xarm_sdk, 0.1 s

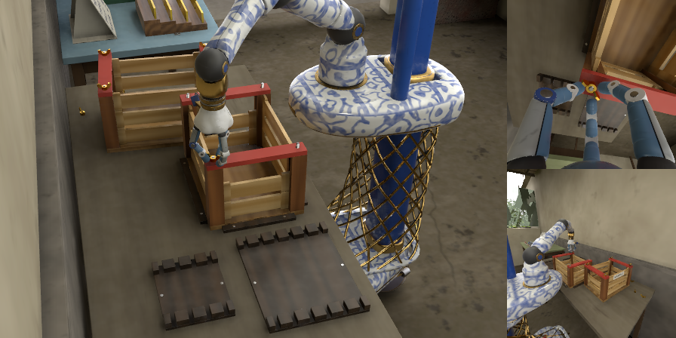R 535 356 1006, 0 0 -100, -97 23 0, 24, tips 0 -20 147, 17 10 146, -17 10 147. Base. Camera 805 1665 1953, -22 -77 -59, -96 27 0
arm.set_servo_cartesian([535.1, 356.0, 1006.4, -179.8, -0.2, -103.6])
arm.set_gripper_position(145)
arm.move_thumb(0.0, -20.4, 146.6)
arm.move_index(17.4, 9.9, 146.4)
arm.move_middle(-17.2, 10.3, 146.8)
base.move(0.0, 0.0, 0.0)

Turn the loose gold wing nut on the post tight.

arm.set_servo_cartesian([537.4, 356.6, 1006.1, -179.8, -0.3, -118.6])
arm.set_gripper_position(148)
arm.move_thumb(0.0, -20.3, 146.6)
arm.move_index(17.8, 9.8, 146.9)
arm.move_middle(-17.5, 10.6, 146.9)
